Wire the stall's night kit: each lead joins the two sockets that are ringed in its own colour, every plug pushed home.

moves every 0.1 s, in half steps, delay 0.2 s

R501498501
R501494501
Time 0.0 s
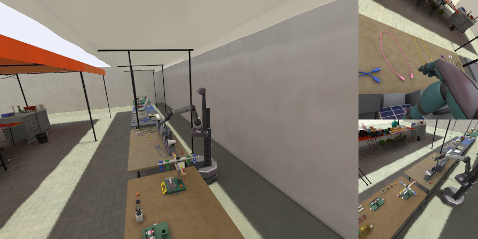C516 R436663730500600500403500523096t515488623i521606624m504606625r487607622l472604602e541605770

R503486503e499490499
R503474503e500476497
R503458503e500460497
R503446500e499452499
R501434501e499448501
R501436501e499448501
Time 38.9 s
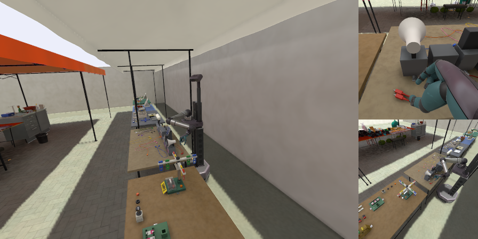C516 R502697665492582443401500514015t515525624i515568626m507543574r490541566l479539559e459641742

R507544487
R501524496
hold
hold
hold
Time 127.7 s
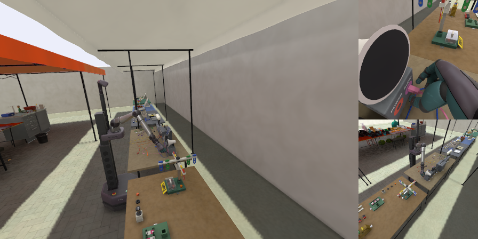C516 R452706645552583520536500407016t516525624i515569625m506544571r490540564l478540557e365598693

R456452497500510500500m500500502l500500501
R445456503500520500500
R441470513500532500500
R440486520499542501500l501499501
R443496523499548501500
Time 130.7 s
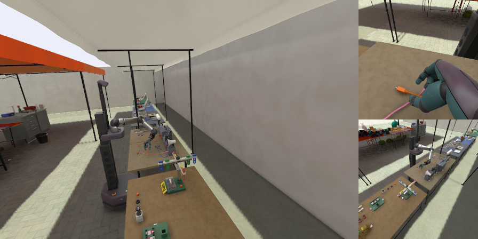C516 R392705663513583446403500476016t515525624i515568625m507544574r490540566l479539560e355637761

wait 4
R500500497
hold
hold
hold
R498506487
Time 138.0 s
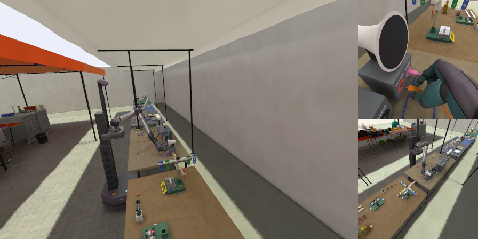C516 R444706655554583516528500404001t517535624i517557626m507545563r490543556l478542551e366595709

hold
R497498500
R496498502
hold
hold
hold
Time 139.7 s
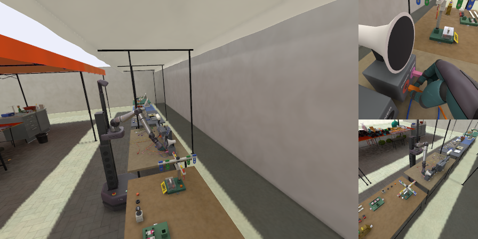C516 R447706655553583517531500405001t517535624i516557626m507545563r490543556l478542551e366596707

Rt502521492i504477490
Rt503523491i505475489
Rt503526489i505473487
Rt503527488i506472486
hold
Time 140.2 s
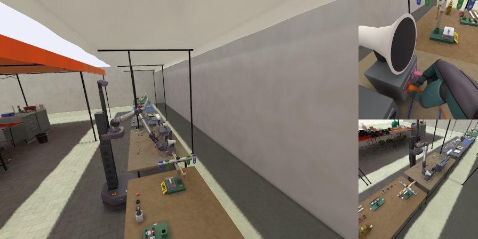C516 R448706656553583517531500405000t517536624i516557626m507545563r490543556l478542551e367597708

R506500505t503528487i506470484
R509500505t503529487i506469484
R512500508
R513498510
R513498510
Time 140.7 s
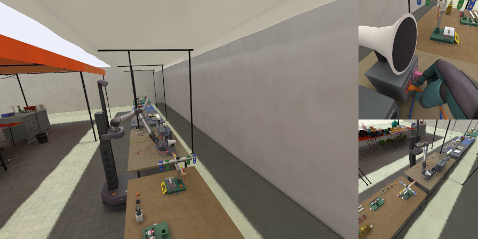C516 R449706656553583517531500405000t517536624i516557626m507545563r490543556l478542551e367597708

R516498512
R516500512
R516500512
hold
hold
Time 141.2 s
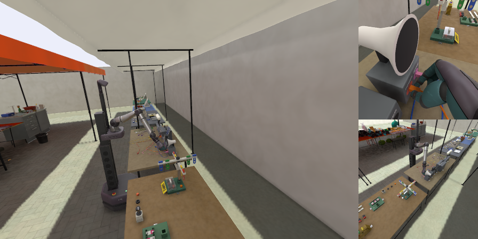C516 R449706656552583517530500405000t515536624i516557626m507545563r490543556l478542551e367598710

R504500504
R496500499
R494500497
Rt503530486
hold
hold
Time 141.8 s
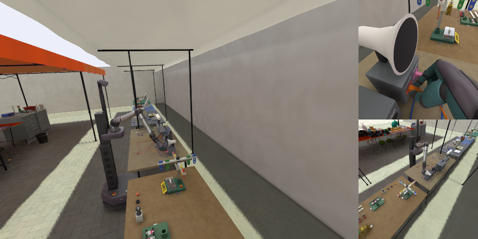C516 R449706656553583517531500405000t516536624i516557626m507545563r490543556l478542551e367597709

Rt501516495i503484494
Rt500499500i500499500
Rt500498500i500502500
R499500501t500496500i499504500
Rt500491500i499510499m500500502r500499502l500499501
Rt499490500i499511499m500500504r500497504l501498505
Rt499494500i499507499m500499504r500499505l500499504
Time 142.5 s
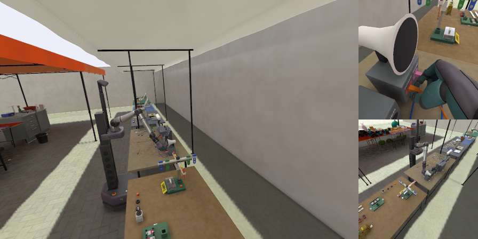C516 R449706656553583518531500405005t517532624i516560626m507545563r490543556l478542551e367597708

Rt499499500i500502500m500499507r500499503l501498504
R493490499t499501500i500499500m500499507r500500502l500499504
R484480496m500500502r500500502l501499504
R473466499500498500500m499500502r500500502
R459454508500494500500m499500502r500500502
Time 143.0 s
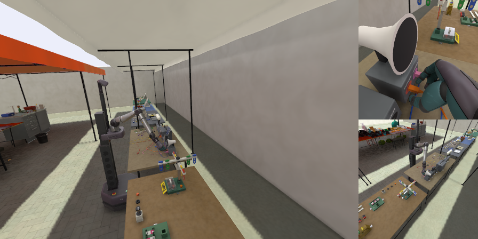C516 R448706656553583518531500405015t515526624i515569625m507543572r490541561l478539557e367597708

R449456531500488500500r500500502l500500501
R438468560500480500500m500500502r500500502
R435482587500472500500
R432494601501468499500r500499501
R434498605501466499500r500499501
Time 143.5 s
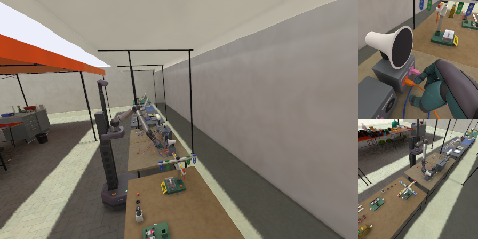C516 R439698662551583521539500408015t515526624i515568625m506543574r490541565l478539559e361585705

R434500608503464500500e477466501
R435500609501464501500e480470509
R434502611501464501500
R434502608500466500500
R434502608500466500500
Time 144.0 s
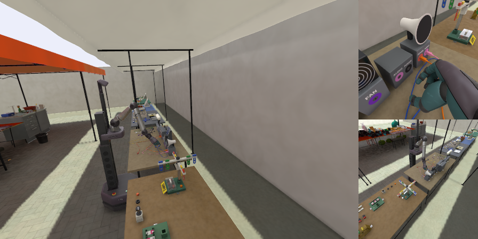C516 R424698685544583534560500420015t515526624i515568625m506543574r490540566l479539560e355576705

R435500607501466499500
R435500607501464499500
R435502607500464500500
R435502609500464500500
R437502608501466501500
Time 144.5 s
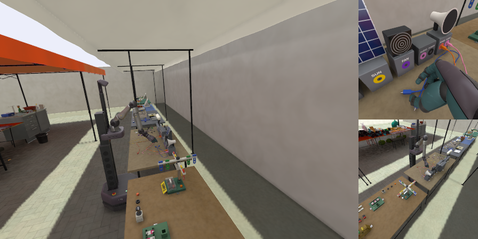C516 R410698708535583544579500438015t515526624i515568625m506543574r490540566l479539560e352572709

R437502605501466501500e494496538
R441502598501470501500
R449506586501474499500
R464512570501480499500
R479520549500486500500
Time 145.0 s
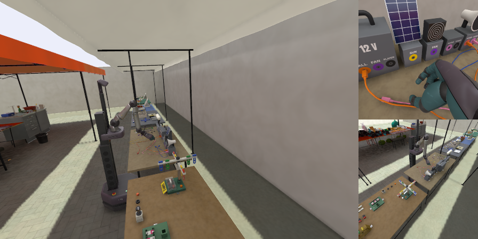C516 R397699731523583551591500459015t515526624i515568625m506543574r490540566l479539560e351571716

R491518530
R498512514
hold
hold
hold
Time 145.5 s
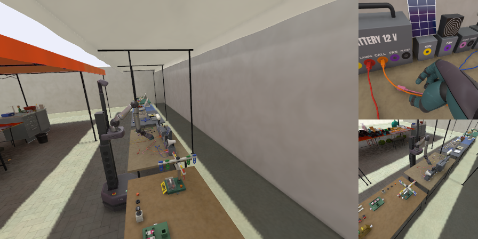C516 R393702740519583552594500466015t515526624i515568625m506543574r490540566l479539560e353574722

hold
hold
R500498497
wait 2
R510504504500498500500
R522508512501496499500
R535512519
R542514523500494500500
R543514524500494500500
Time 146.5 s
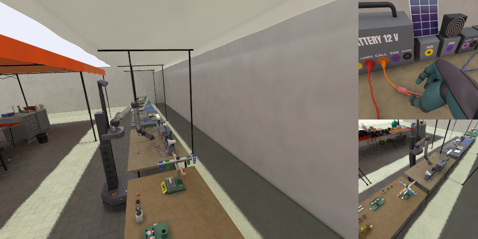C516 R396703741518583553595500467015t515526624i515568625m506543574r490540566l479539560e353575722

R545516526500492500500
R539522523
R530530520500496500500
R510534515
R490534510500498500500
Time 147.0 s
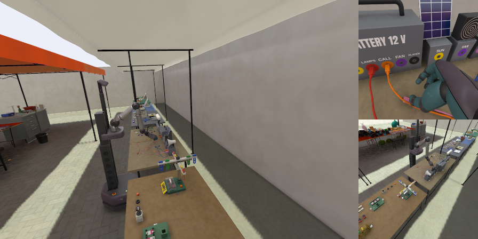C516 R405707747516583554596500472015t515526624i515568625m506543574r490540566l479539560e356579722

R476528508
R469524507
R476522505
R487520502
R494514500
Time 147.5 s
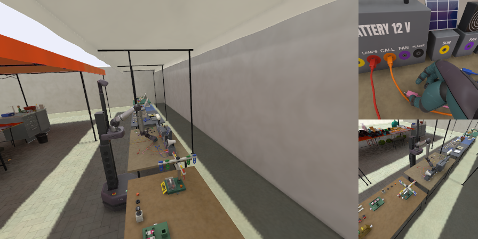C516 R402714749515583554596500473015t515526624i515568625m506543574r490540566l479539560e360585725

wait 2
R499500499
hold
Rt498498500i499499500
Rt499504500i500496500
hold
Ri500495500
Rt499504500i500496500
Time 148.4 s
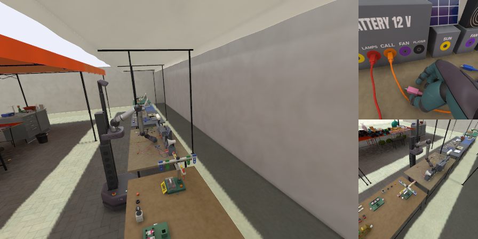C516 R401716749515583554596500473014t516527624i515568625m506543574r490540566l479539560e361588726

Rt499504500i500496500
Rt499504500i500495500
Rt499505500i500495500
Rt498505500i500495500
Rt499505500i501494500
